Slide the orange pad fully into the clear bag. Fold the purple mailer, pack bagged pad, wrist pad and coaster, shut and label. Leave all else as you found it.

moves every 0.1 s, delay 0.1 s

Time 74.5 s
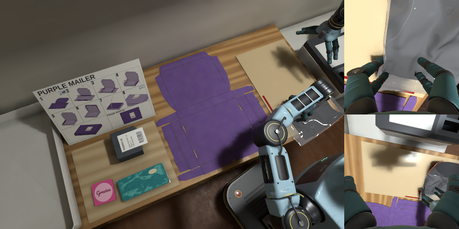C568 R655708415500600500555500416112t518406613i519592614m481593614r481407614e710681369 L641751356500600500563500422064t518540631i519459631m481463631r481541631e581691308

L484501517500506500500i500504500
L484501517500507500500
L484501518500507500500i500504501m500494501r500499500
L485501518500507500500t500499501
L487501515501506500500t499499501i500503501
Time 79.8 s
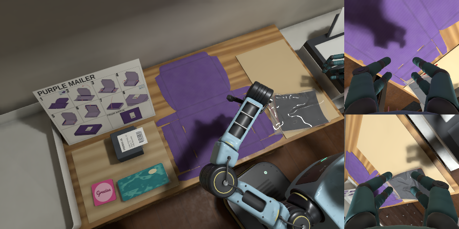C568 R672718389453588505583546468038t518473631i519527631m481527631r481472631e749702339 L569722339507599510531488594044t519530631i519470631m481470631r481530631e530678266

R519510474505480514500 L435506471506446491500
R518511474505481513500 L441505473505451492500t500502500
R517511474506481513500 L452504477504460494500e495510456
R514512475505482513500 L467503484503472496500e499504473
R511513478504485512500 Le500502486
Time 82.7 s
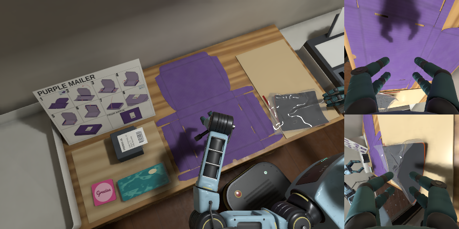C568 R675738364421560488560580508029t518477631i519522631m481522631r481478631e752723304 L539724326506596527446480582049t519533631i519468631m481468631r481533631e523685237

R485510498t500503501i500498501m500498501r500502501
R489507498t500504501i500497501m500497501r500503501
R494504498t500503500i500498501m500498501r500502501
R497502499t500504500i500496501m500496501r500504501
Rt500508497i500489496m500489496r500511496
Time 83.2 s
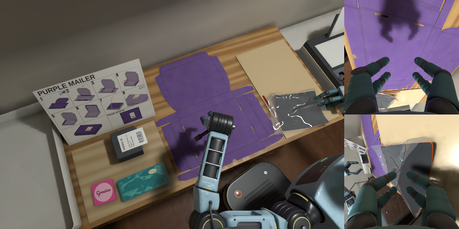C568 R669743364421560488560580508018t518483631i519517631m481517631r481483631e752723306 L539724326506596527446480582049t519533631i519468631m481468631r481533631e523685237

Rt500504500i500496500m500496500r500504500
Rt500504500i500496500m500496500r500504500
hold
Rt500503501i500497501m500497501r500503501
Rt500504501i500496501m500496501r500504501
Rt500504500i500496500m500496500r500504500
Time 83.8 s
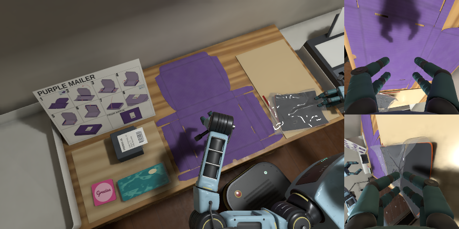C568 R669743364421560488560580508003t518490631i519509631m481510631r481490631e752723306 L539724326506596527446480582049t519533631i519468631m481468631r481533631e523685237

Rt500505500i500495500m500495500r500506500
Rt500506499i500494499m500494499r500507499
Ri500493499m500494499r500507499
Rt500505499i500494499m500492499r500508499
Rt500510495i500484492m500485492r500516492
Rt500519490i500473484m500473484r500527484
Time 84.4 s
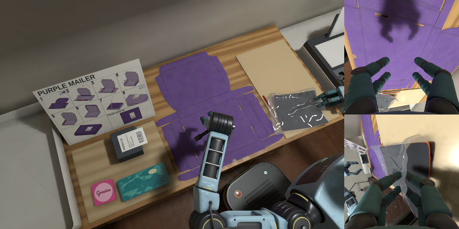C568 R669743364421560488560580508000t518493632i519508633m481508633r481493633e753723306 L539724326506596527446480582049t519533631i519468631m481468631r481533631e523685237

Rt500524485i500465476m500465475r500536475
hold
Rm500465476
Rt501521488
Rr500535475
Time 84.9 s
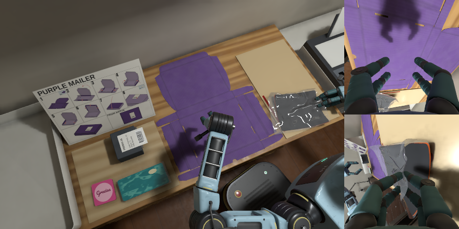C568 R669743364421560489560580508000t518497630i519508633m481507632r481493633e753723306 L539724326506596527446480582049t519533631i519468631m481468631r481533631e523685237

hold
hold
hold
hold
hold
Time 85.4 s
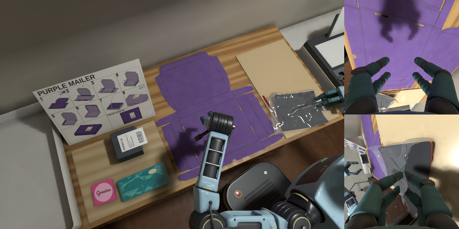C568 R669743364421560488560580508000t519497630i519508633m481506632r481492633e753723306 L539724326506596527446480582049t519533631i519468631m481468631r481533631e523685237

hold
hold
hold
hold
Ri500464475
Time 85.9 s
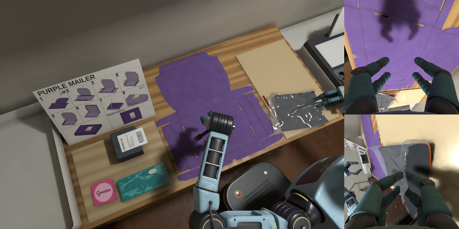C568 R669743364421560488560580508000t519497630i519509633m481506632r481492633e752723306 L539724326506596527446480582049t519533631i519468631m481468631r481533631e523685237

hold
hold
Rt499520488
hold
hold
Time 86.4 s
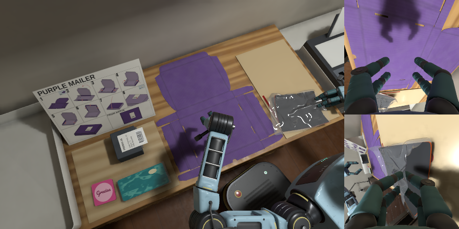C568 R669743364421560488560580508000t519497630i519509633m481506632r481493633e752723306 L539724326506596527446480582049t519533631i519468631m481468631r481533631e523685237

hold
hold
R497488499501500498500
R494476499501499496500
R492468499501499495500e501492522
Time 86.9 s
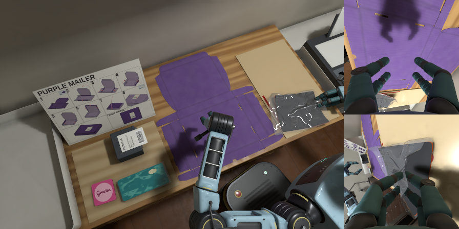C568 R669742364421561489560579508000t519497630i519509633m481506632r481493633e753723307 L539724326506596527446480582049t519533631i519468631m481468631r481533631e523685237

R491465499501498494500e501491527
R487463500501498493500e500487534
R483460500502497493500e498482541
R479458500502497492500e495477547
R477457499502497492500
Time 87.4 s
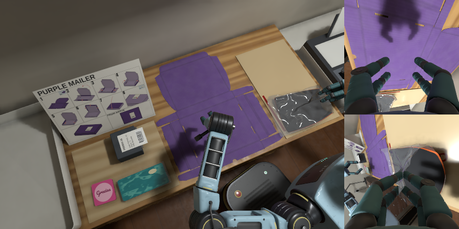C568 R664727364428569488568573511000t518497630i519509633m481506632r481493633e753717319 L539724326505596527446480582049t519533631i519468631m481468631r481533631e523685237

R474457499502497491500
R472459499502496492500
R469461499502495492500
R467462499502495493500
R466463499502495492500
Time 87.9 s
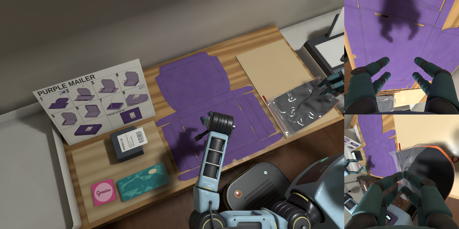C568 R654710364439578486576563517000t518497630i519509633m481506632r481493633e747703341 L539724326505596527446480582049t519533631i519468631m481468631r481533631e523685237

R465464498502495493500
R465466498503495493500
R466469498503495494500
R467473498502495495500
R468476499502495496500e464469516
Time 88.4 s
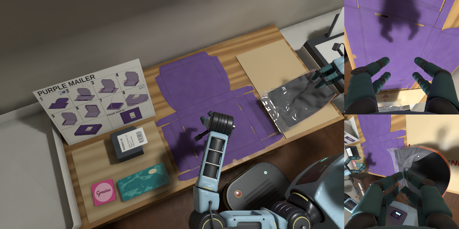C568 R639696364450585484581553525000t518497630i519509633m481506632r481493633e732686358 L539724326505596527446480582049t519533631i519468631m481468631r481533631e523685237

R468478499502494497500
R470479498502495497500
R479485498501496498500
hold
hold
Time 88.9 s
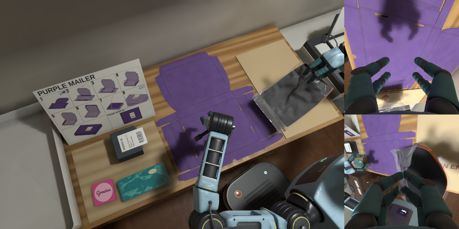C568 R626687364457588482582547533000t518497630i519509633m481506632r481493633e717674363 L539724326505596527446480582049t519533631i519468631m481468631r481533631e523685237

hold
hold
hold
hold
hold
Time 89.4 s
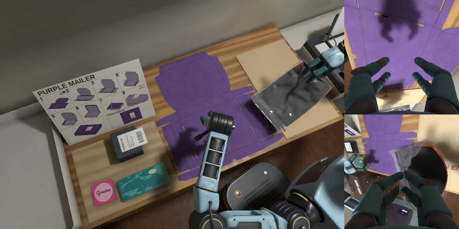C568 R626686364456588482582547533000t518497630i519509633m481506632r481493633e716674364 L539724326506596527446480582049t519533631i519468631m481468631r481533631e523685237

hold
hold
hold
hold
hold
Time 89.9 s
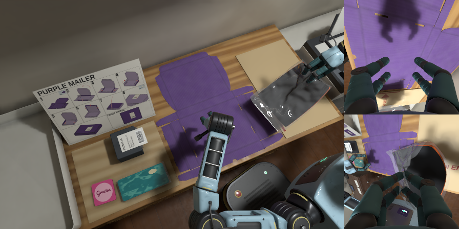C568 R626686364456588482582547533000t518497630i519509633m481506632r481493633e716674364 L539724326506596527446480582049t519533631i519468631m481468631r481533631e523685237

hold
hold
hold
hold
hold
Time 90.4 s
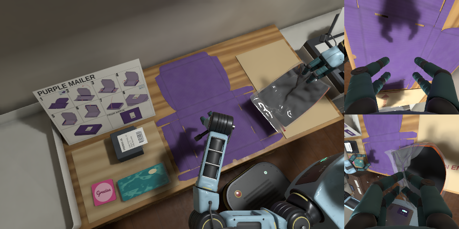C568 R626686364456588482582547533000t518497630i519509633m481506632r481493633e716674364 L539724326506596527446480582049t519533631i519468631m481468631r481533631e523685237

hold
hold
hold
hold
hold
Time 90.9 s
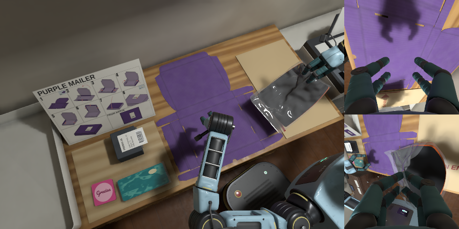C568 R626686364456588482582547533000t518497630i519509633m481506632r481493633e716674364 L539724326506596527446480582049t519533631i519468631m481468631r481533631e523685237

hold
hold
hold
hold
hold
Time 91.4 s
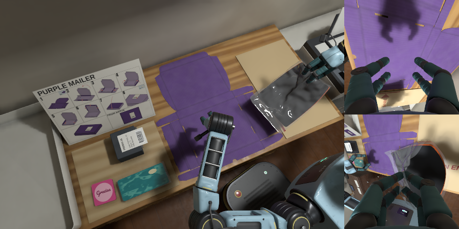C568 R626686364456588482582547533000t518497630i519509633m481506632r481493633e716674364 L539724326506596527446480582049t519533631i519468631m481468631r481533631e523685237

R499498499504500491500
R497497499508500482500
R495497498511500475500
R494497498512500473500
R495497497512500473500e454469493
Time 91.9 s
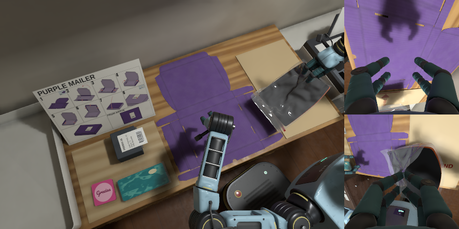C568 R625686364475596489589527537000t518497630i519509633m481506632r481493633e709669364 L539724326505596527446480582049t519533631i519468631m481468631r481533631e523685237

R495497498512500473500e455467487
R495497498512500473500e456465480
R495498498512500472500e456465475
R495498498512500472500e456466469
R496498498512500474500e458468464
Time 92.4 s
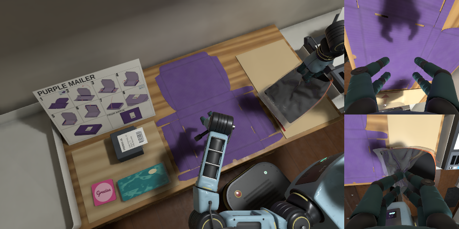C568 R623685364515599505591484538000t518497630i519509633m481506632r481493633e690655359 L539724326506596527446480582049t519533631i519468631m481468631r481533631e523685237

R498498499509500482500e471477471
hold
hold
hold
hold
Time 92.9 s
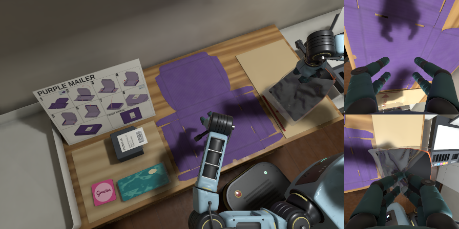C568 R623684364535593514586463535000t518497630i519509633m481506632r481493633e679646349 L539724326506596527446480582049t519533631i519468631m481468631r481533631e523685237

hold
hold
hold
hold
hold
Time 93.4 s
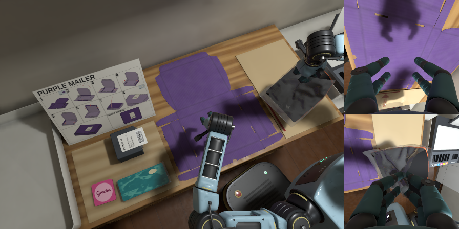C568 R623684364534593514586463535000t518497630i519509633m481506632r481493633e679646349 L539724326506596527446480582049t519533631i519468631m481468631r481533631e523685237

hold
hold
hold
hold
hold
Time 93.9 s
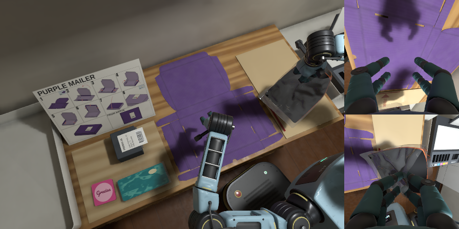C568 R623684364534593514586463535000t518497630i519509633m481506632r481493633e679646349 L539724326506596527446480582049t519533631i519468631m481468631r481533631e523685237

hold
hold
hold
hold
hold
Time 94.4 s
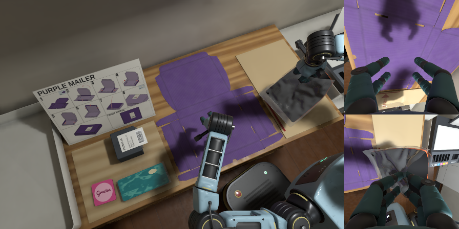C568 R623684364534593514586463535000t518497630i519509633m481506632r481493633e679646349 L539724326506596527446480582049t519533631i519468631m481468631r481533631e523685237

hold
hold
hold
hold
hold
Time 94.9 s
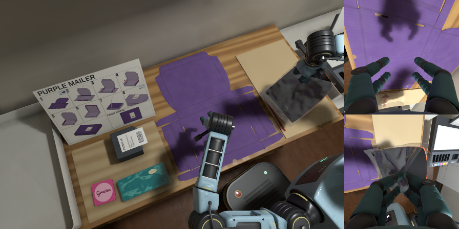C568 R623684364534593514586463535000t518497630i519509633m481506632r481493633e679646349 L539724326506596527446480582049t519533631i519468631m481468631r481533631e523685237

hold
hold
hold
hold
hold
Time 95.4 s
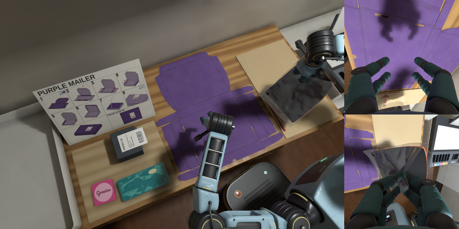C568 R623684364534593514586463535000t518497630i519509633m481506632r481493633e679646349 L539724326506596527446480582049t519533631i519468631m481468631r481533631e523685237

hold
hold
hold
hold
R514508506497501508500
R527517512493502516500
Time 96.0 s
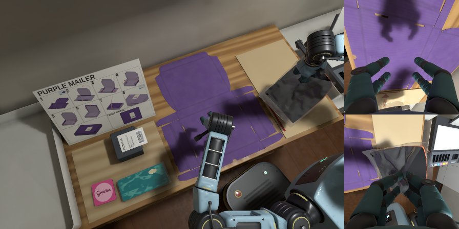C568 R623685364534593514586463535000t518497630i519509633m481506632r481493633e679646349 L539724326506596527446480582049t519533631i519468631m481468631r481533631e523685237

R537523517491502523500
R540526518490502525500
R539526518490502525500e574538514
R538528516490502524500
R536530516491503523500
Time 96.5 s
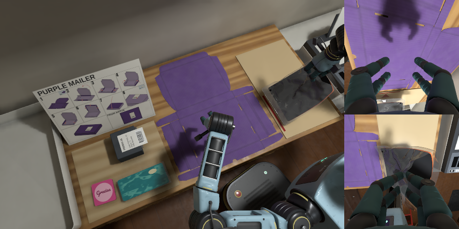C568 R637695371502600501594497535000t518498630i519509633m481506632r481493633e706656357 L539724326506596527446480582049t519533631i519468631m481468631r481533631e523685237

R536532515492503522500
R535534515492503521500
R535535515493503520500
R535536514493502520500
R534537514493502520500
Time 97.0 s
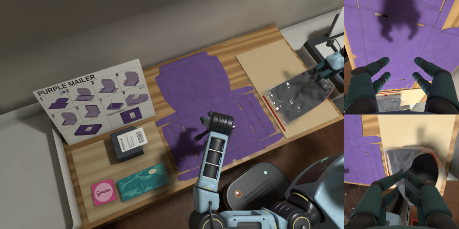C568 R651709378470595490590532530000t518498630i519509633m481506632r481493633e732681356 L539724326506596527446480582049t519533631i519468631m481468631r481533631e523685237

R531537512494502519500
R527538511494502517500
R525538510495502516500
R523538509495502516500
R521536508496501515500m500468478
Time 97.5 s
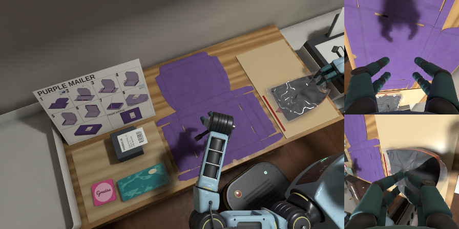C568 R663725383445582483578558523000t518498630i519509633m481505632r481493633e745706345 L539724326506596527446480582049t519533631i519468631m481468631r481533631e523685237

R518534507496501513500
R515531505497500510500
R512528504498500509500t500519489i500463475r500535476e506508484
R510526503498500508500t500513493i500471482m500475485r500527483
R509523503498501507500t500501498i500487492m500491494r500511493
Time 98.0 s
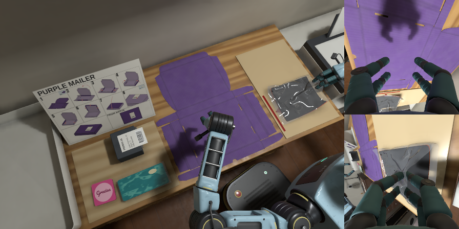C568 R670739386431569480567572520000t518498630i519509634m481506632r481493633e748717335 L539724326506596527446480582049t519533631i519468631m481468631r481533631e523685237

R506515502t500483501i500509497m500513499r500489498
Rt500481501i500511497m500515499r500486498
Rt500481502i500513498m500517500r500485499
Rt500493501i500507500m500509500r500492500
Rt500499500m500502500r500498500
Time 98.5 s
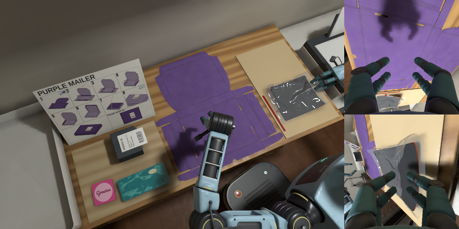C568 R671744387427566479563576518025t518479631i519519630m481520631r481480631e749718332 L539724326506596527446480582049t519533631i519468631m481468631r481533631e523685237

Rt500502500
hold
hold
Ri500499500
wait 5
R506493501
R512487502500500499500
R517483503
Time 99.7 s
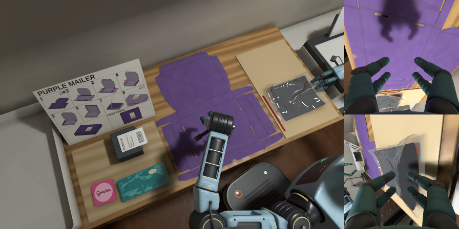C568 R672743387428566479563575518024t518480631i519520631m481520631r481480631e749718332 L539724326506596527446480582049t519533631i519468631m481468631r481533631e523685237

R518481504501500498500
R517481504
R516482504501499498500
R511487503
R506493501
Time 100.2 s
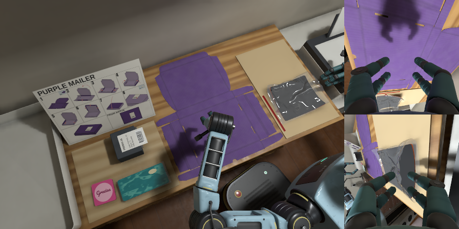C568 R680735389429568480565574519024t518480631i519520631m481520631r481480631e749717332 L539724326506596527446480582049t519533631i519468631m481468631r481533631e523685237

hold
hold
hold
R493482496502508491500t500497500i500503500m500503500r500497500
R484466494503516482500t500494500i500506500m500506500r500494500
R475458492503522476500
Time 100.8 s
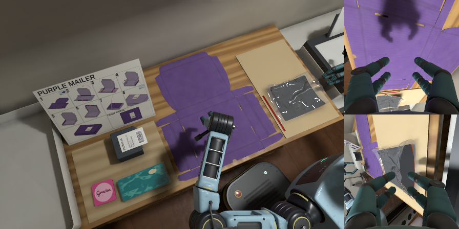C568 R680733389431570481567572518025t518479631i519520631m481520631r481479631e749716333 L539724326505596527446480582049t519533631i519468631m481468631r481533631e523685237

R467461492501525476500t500495500i500506500m500505500r500495500
R456475492496529480500
R446488493491533486500t500497500i500504500m500504500r500496500
R439498493489536490500
R436503493488538492500t500497500i500504500m500504500r500496500
